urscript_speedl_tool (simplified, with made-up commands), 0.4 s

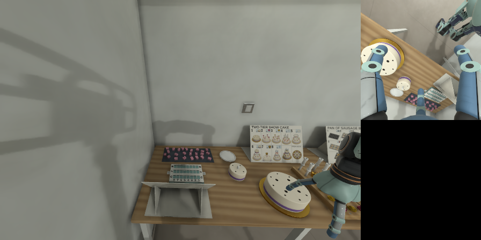R 483 455 247, 0 100 0, -100 0 -7, 142, tips 0 -82 147, 71 41 147, -71 41 147. Base. Camera 742, 0 44 90, 100 0 0

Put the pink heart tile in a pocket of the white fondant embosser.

speedl(in_tool([0.000, 0.000, 0.000, 0.00, 0.00, 0.00]), a=5)
rq_move(0)
set_thumb([0.000, 0.000, 0.000])
set_index([0.000, 0.000, 0.000])
set_middle([0.000, 0.000, 0.000])
set_base([0.020, 0.000, 0.032])
